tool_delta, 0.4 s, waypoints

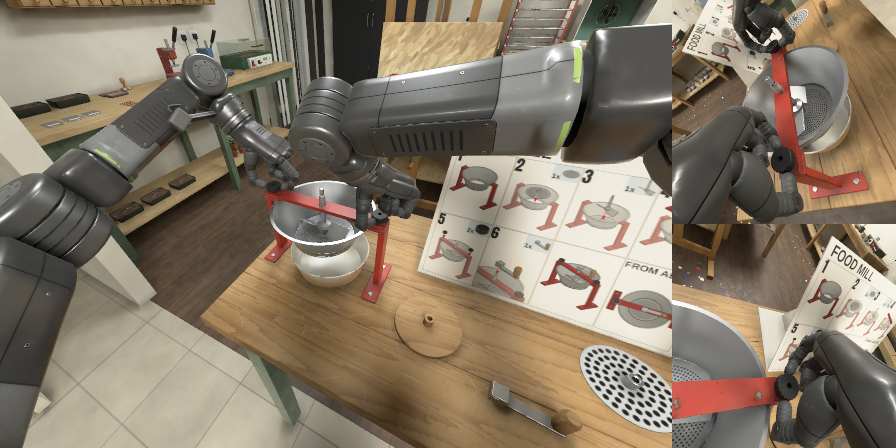R 72 295 352, 1 100 0, 87 0 50, 17, tips 11 24 106, 18 68 108, 7 45 63, -10 41 56, -22 41 52. L -133 295 459, 0 100 0, -98 0 21, 17, tips 18 -25 106, 17 -69 107, 6 -45 64, -10 -42 57, -22 -42 52. Base. Camera 1281, -1 65 76, 100 2 0

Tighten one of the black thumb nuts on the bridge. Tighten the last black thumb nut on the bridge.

R500501500500500462499t506501500i499501500m500499510r500500506l501498506 L500502500500500443499t499500500i500500500m500501509r500502507l501502506 B500500500
